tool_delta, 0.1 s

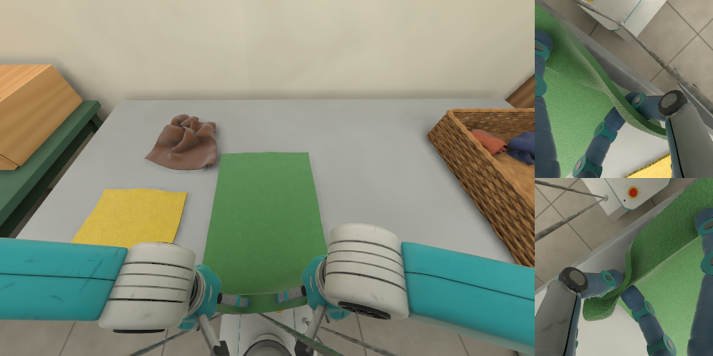R 96 417 36, 1 100 0, -18 0 98, 3, tips 0 -10 121, 75 0 122, 0 6 119, -76 0 122. L -115 432 25, -1 100 0, -10 0 -99, 1, tips 0 10 122, 75 0 122, 0 -5 120, -83 0 119. Base. Head 0 54. Camera 485, 0 81 58, 100 0 0

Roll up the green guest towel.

R500500500500500500497t500521485i501500500m500476480r500500500 L500500500500500500499t500479484i500500500m500526477r498500499 B500500500
